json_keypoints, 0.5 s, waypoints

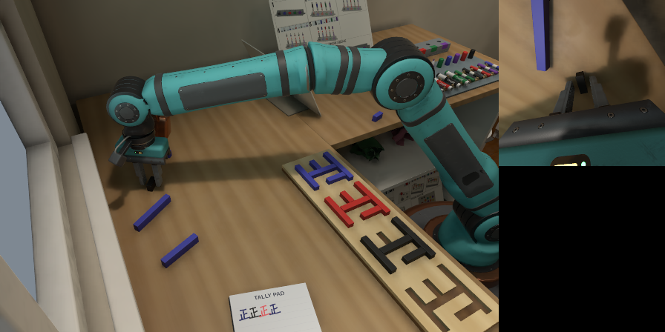R 720 664 24, 0 0 -100, 83 56 0, 30. Base. Camera 92 987 644, 51 -56 -66, -74 -67 -1
{"arm": {"points": [719.8, 663.6, 143.8, 699.2, 649.7, 23.8, 740.2, 677.8, 23.8]}, "base": [0.0, 0.0, 0.000]}

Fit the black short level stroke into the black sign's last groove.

{"arm": {"points": [718.5, 663.3, 160.7, 710.1, 657.8, 40.7, 726.6, 669.0, 40.7]}, "base": [0.1, -0.1, 0.000]}
